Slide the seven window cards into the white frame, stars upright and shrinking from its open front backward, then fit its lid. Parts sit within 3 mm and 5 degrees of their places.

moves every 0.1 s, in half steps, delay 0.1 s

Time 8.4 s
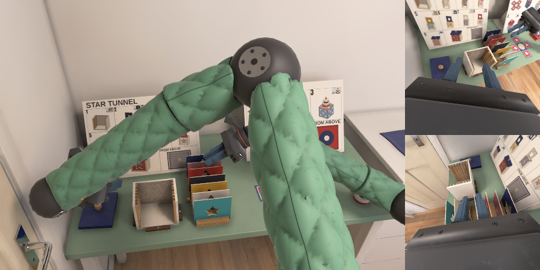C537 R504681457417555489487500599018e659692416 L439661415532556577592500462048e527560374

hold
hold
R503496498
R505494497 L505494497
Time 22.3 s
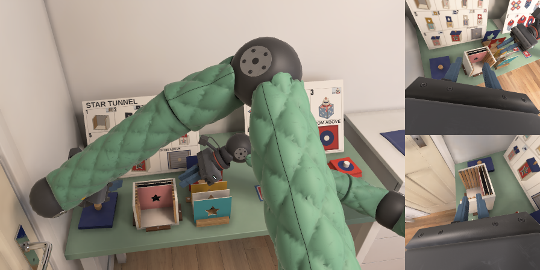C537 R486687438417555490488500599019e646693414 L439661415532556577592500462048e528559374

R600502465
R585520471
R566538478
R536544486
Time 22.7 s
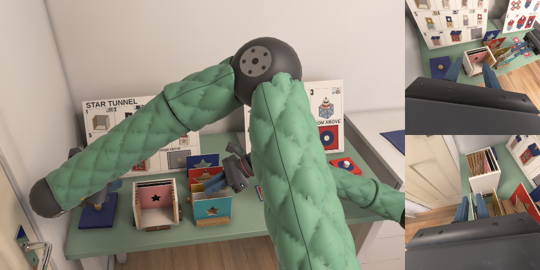C537 R505690432417555490487500599019e666698413 L439661415532556577592500462048e527559374

R514534492
R502520496500498500500
hold
hold
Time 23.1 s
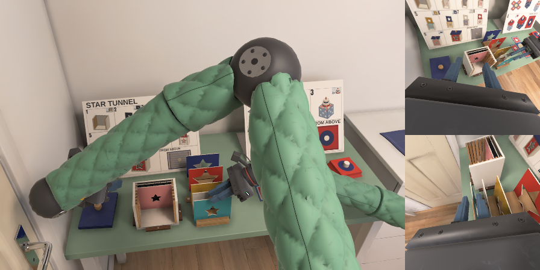C537 R507696431417555489487500599019e671703411 L439661415532556577592500462048e527560374

R503496498
hold
hold
R502498499500500500482
hold
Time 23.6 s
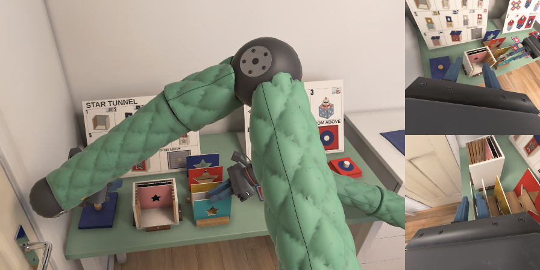C537 R508696431417555489487500599019e671703411 L439661415532556577592500462048e527559374

hold
hold
hold
hold
R503486498
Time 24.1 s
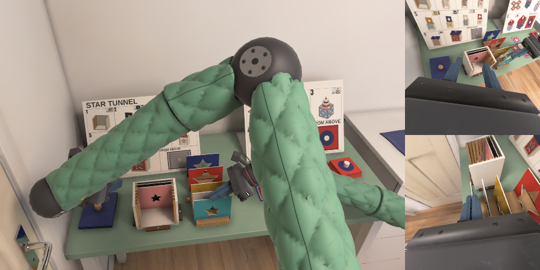C537 R508696431417555489486500599002e671703411 L439661415532556577592500462048e527559374

R503468498
R502440499
R501412497
R498392497
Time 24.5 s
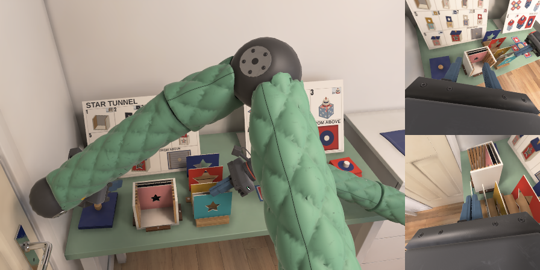C537 R508689431417555489487500599002e670700412 L439661415532556577592500462048e527559374

R492386498
R471396503
R445412509501500497500
R420440514
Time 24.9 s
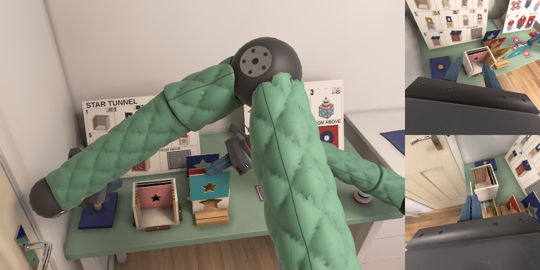C537 R503667431417555489486500599002e664688418 L439661415532556577592500462048e527559374

R402466518501500495500
R395492519501500495500e386470495
R393500519501502495500e384474487
R393506519501502495500
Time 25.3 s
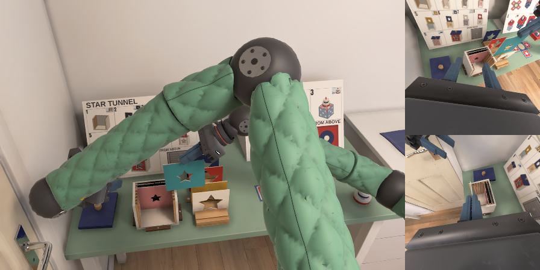C537 R482662436420558488486500599002e644678420 L439661415532556577592500462048e527560374

R397502518502502496500
R412504516502502496500
R434502513
R465500507
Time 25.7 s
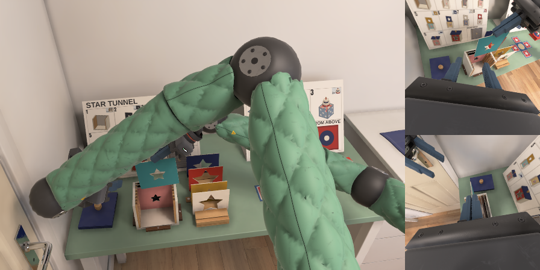C537 R462663440422561489487500599002e623671416 L439661415532556577592500462048e528559374

R488500503
hold
hold
R503496498
